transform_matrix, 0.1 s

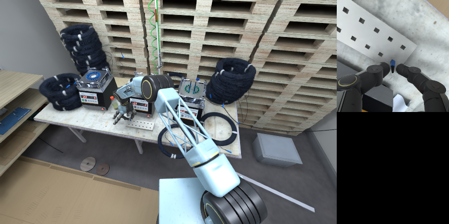R 752 510 64, 0 0 -100, -29 96 0, 10, tips 0 -18 176, 30 124 157, 0 16 178, -30 124 157. Base. Head -2 50. Camera 18 201 989, 65 -2 -76, -4 -100 0
matrix: -0.956 -0.293 -0.001 0.752 -0.293 0.956 -0.001 0.510 0.001 -0.001 -1.000 0.064; gripper: 0.010; thumb: 0.000 -0.018 0.176; index: 0.030 0.124 0.157; middle: 0.000 0.016 0.178; ring: -0.030 0.124 0.157
base: 0.000 0.000 0.000
head: -0.036 0.865

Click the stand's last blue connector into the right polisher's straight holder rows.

gripper: 0.002; thumb: 0.000 -0.013 0.176; index: 0.030 0.124 0.158; middle: 0.000 0.013 0.178; ring: -0.030 0.124 0.158
